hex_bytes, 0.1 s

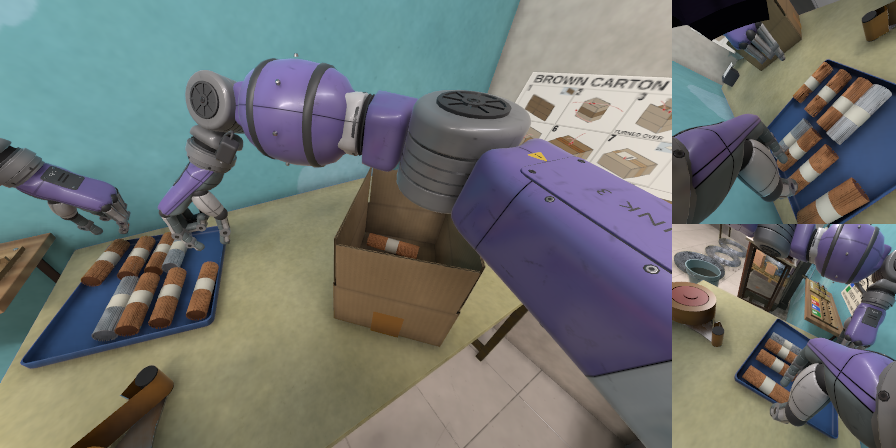R -220 261 296, 13 99 0, -96 12 -26, 15, tips 15 25 125, 15 68 125, 6 43 75, -10 40 66. L -460 282 356, -23 95 22, -95 -17 -26, 14, tips 15 -26 125, 15 -67 125, 6 -44 74, -10 -40 66. Base. Camera 392, 0 60 80, 100 0 0

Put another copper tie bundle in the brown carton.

8108998697EF806841D8C8008008008008008008008008008008008007D289A8498177D2840DA0800800800800800800800800800800800800800800800
